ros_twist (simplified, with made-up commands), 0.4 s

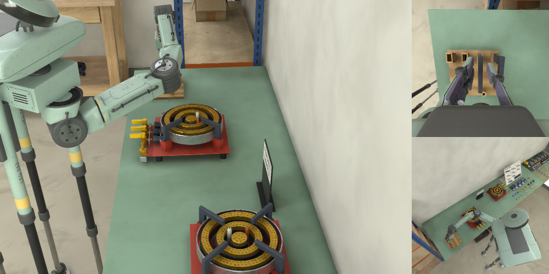R 214 665 115, -13 27 -95, 88 47 1, 28. Base. Camera 1183 -987 1005, -36 75 -56, 90 43 -1

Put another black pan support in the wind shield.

twist: {linear: {x: 0.001, y: 0.002, z: -0.024}, angular: {x: 0.00, y: 0.00, z: 0.00}}
gripper: {position: 0.028}
cmd_vel: {linear: {x: 0.000, y: 0.000}, angular: {z: 0.000}}
